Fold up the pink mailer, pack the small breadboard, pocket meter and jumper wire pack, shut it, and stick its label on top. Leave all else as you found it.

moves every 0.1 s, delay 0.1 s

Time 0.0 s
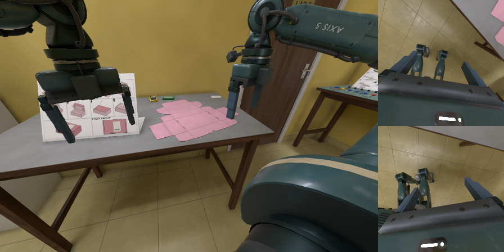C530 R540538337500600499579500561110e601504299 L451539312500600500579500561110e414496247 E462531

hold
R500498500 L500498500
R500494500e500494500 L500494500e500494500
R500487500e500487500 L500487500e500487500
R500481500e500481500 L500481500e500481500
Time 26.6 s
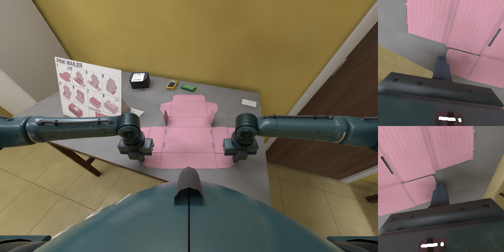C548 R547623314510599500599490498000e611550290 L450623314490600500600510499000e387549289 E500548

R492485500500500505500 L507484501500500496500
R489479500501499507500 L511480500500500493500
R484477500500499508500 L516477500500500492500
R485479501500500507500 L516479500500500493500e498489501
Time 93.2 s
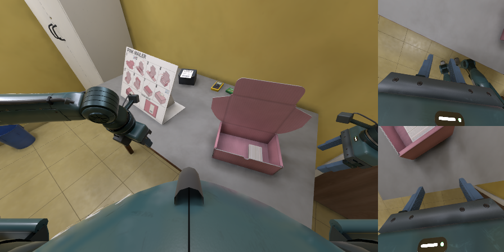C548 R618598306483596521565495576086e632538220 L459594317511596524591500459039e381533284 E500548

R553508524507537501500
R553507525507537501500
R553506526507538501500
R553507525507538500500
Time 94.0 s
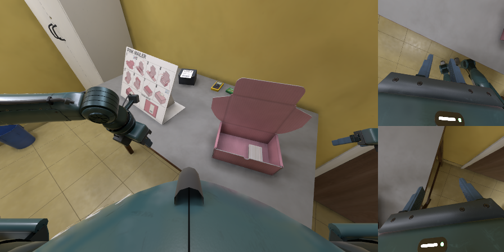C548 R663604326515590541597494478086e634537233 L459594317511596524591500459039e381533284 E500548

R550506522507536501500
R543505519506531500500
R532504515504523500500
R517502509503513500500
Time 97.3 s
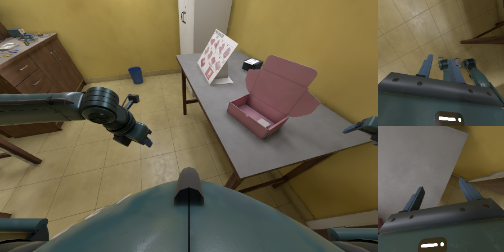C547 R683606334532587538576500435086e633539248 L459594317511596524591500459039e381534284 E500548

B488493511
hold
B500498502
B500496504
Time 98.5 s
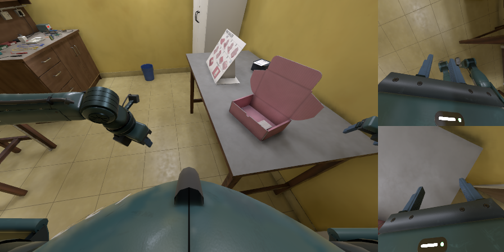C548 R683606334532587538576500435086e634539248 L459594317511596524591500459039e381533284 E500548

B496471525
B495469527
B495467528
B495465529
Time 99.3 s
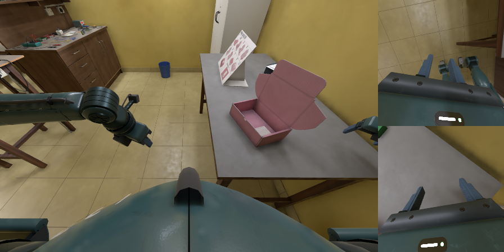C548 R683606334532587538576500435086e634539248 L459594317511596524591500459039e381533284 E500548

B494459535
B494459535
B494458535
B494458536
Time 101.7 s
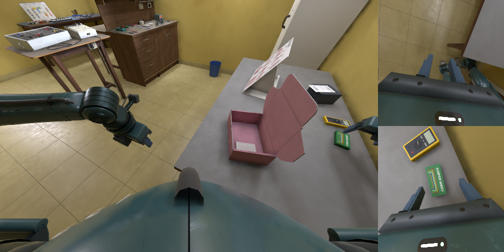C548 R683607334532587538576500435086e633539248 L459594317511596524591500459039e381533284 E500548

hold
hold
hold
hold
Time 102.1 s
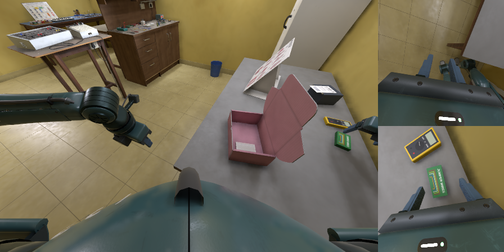C548 R683606334532587538576500435086e633539248 L459594317511596524591500459039e381533284 E500548

hold
R498512506500499500500
R496524512
R497530514500498500500
R500528510
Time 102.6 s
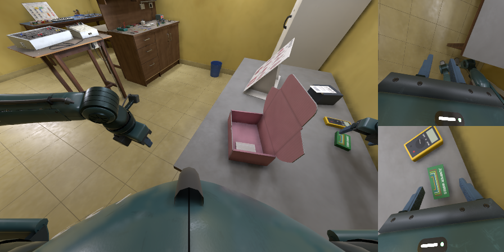C548 R682613337532587539577500436086e632541254 L459594317511596524591500459039e381533284 E500548

R502522506
R502516504
R501508502
hold
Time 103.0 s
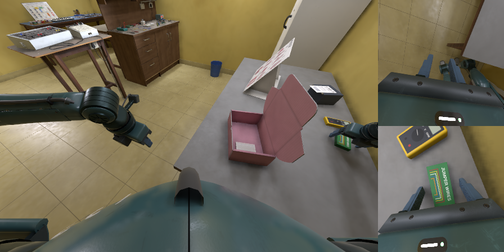C548 R682621340531586539578500437086e631544259 L459594317511596524591500459039e381533284 E500548

hold
R500500500500500500460
R500500500500500500460
R500500500500500500460
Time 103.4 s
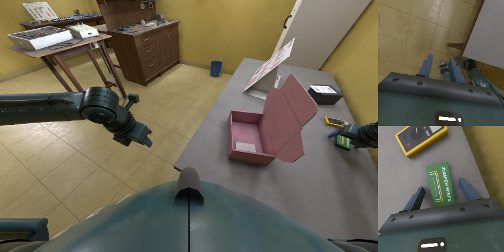C548 R682621340532586539578500437075e631544259 L459594317511596524591500459039e381533284 E500548

R500500500500500500460
R501500500500500500460
R500500500500500500460
R500500500499500500460
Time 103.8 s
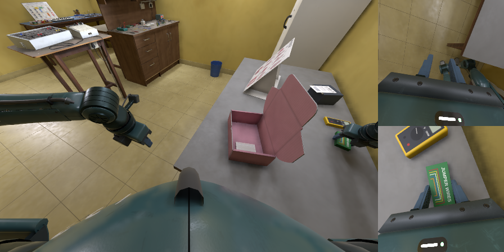C548 R682621340532586539578500437049e631544259 L459594317511596524591500459039e381533284 E500548

R500500500500500500490
R500498500500500500490
R498487497500500500490
R495473495
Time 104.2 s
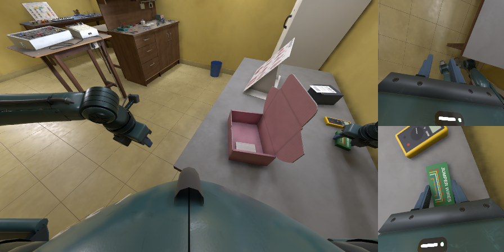C548 R682620339532587539578500437048e631543257 L459594317511597524591500459039e381533284 E500548

R494464493
R494464493
R497476495
hold
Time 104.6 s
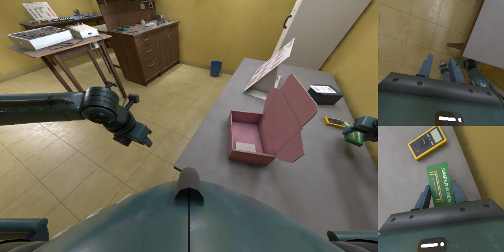C548 R680606337532587539578500437048e633539249 L459594317511596524591500459039e381533284 E500548

hold
hold
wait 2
B500501499
B500503498
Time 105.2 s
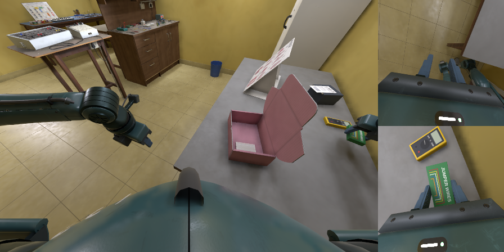C548 R680606337531587539578500437048e633539249 L459594317511597524591500459039e381533284 E500548

B501506495
B502509492
B503513489
B503516487
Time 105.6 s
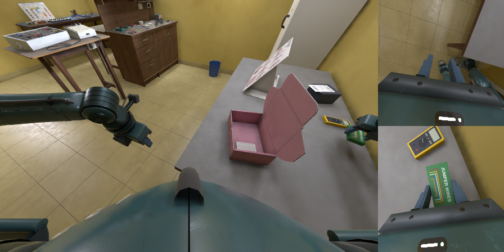C548 R680606337531587539578500437048e633539249 L459594317511597524591500459039e381533284 E500548

B503519485
B503522482
B504525480
B505527478
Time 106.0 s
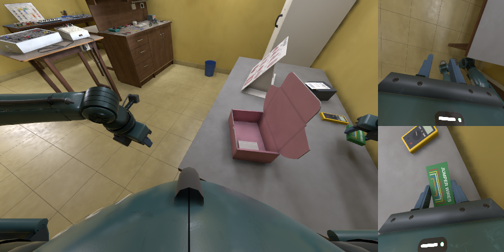C548 R680606337531587539578500437048e633539249 L459594317511597524591500459039e381533284 E500548

B506529476
B506532474
B506534472
R499499500 B507536471
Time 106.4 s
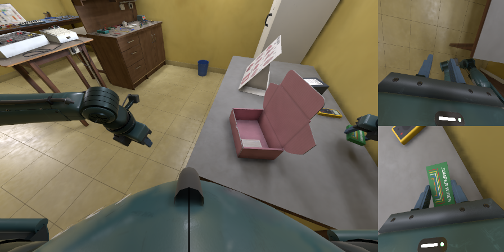C548 R680606337531587539578500437048e633539249 L459594317511597524591500459039e381533284 E500548

B507537469
B507538468
B507539468
B508540467
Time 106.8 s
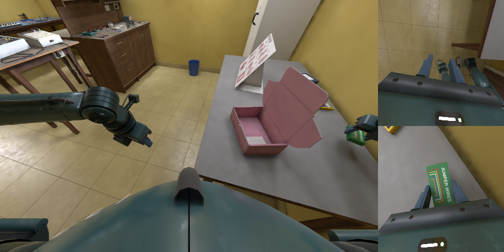C548 R680606337531587539578500437048e633539249 L459594317511597524591500459039e381533284 E500548

B508541467
B508541466
B508541466
B508541466
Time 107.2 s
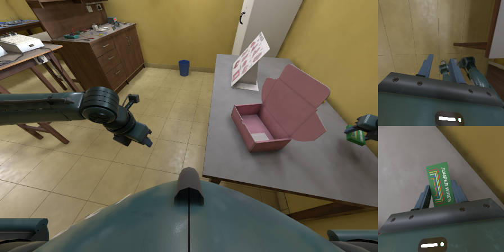C548 R680606337531587539578500437048e633539249 L459594317511597524591500459039e381533284 E500548

B508540467
B507539468
B507538469
B507537470
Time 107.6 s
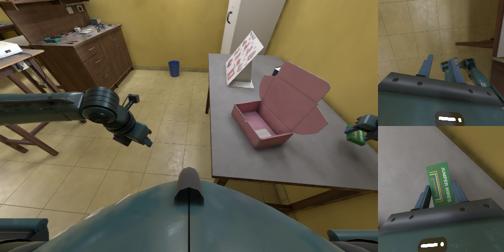C548 R680606337531587539578500437048e633539249 L459594317511597524591500459039e381533284 E500548

B507535471
B506533473
B506531474
B505529476
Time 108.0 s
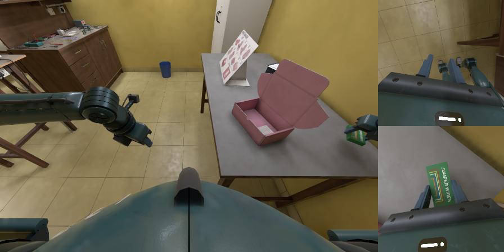C548 R680606337531587539578500437048e633539249 L459594317511597524591500459039e381533284 E500548

B505527478
B504524481
B504521483
B503518485
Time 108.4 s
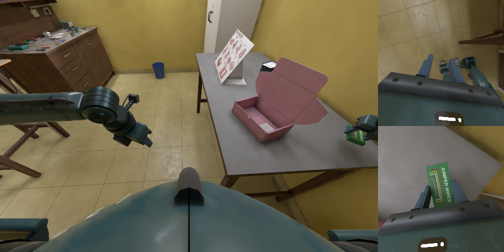C548 R680606337531587539578500437048e633539249 L459594317511597524591500459039e381533284 E500548

B503515487
B502512490
B501509493
B501506495
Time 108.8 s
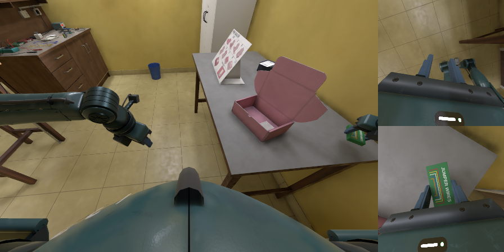C548 R680606337531587539578500437048e633539249 L459594317511597524591500459039e381533284 E500548

hold
B504503496
B510506490
B518512482
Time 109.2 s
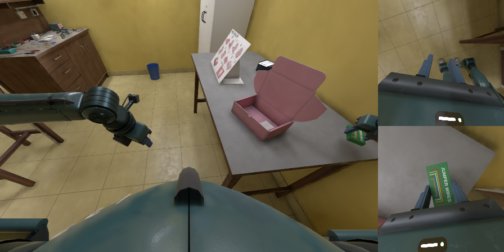C547 R680606337531587539578500437048e633539249 L459594317511596524591500459039e381534285 E500548

B526517475
B533522468
B539525461
B545528456
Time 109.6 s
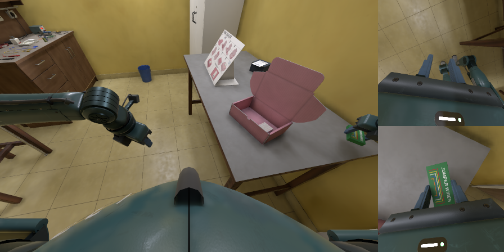C547 R680606337531587539578500437048e633539249 L459594317511596524591500459039e381533284 E500548

B550531452
B554533448
B556534445
B558535443
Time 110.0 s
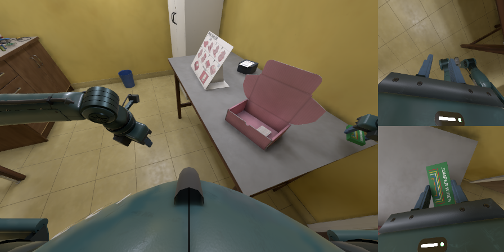C548 R680606337531587539578500437048e633539249 L459594317511596524591500459039e381533284 E500548

B559535443
B558535443
B557534445
B554533447
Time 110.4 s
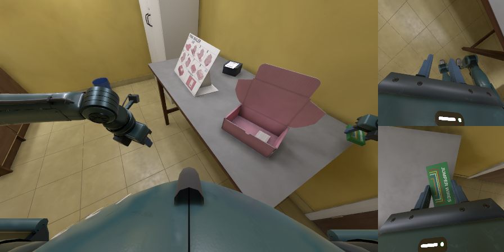C548 R680606337531587539578500437048e633539249 L459594317511597524591500459039e381533284 E500548

B550531451
B545528456
B539525461
B533521467
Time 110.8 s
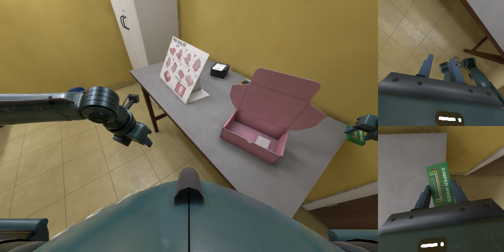C548 R680606337531587539578500437048e633539249 L459594317511597524591500459039e381533284 E500548

B526517474
B519512481
B511507489
hold
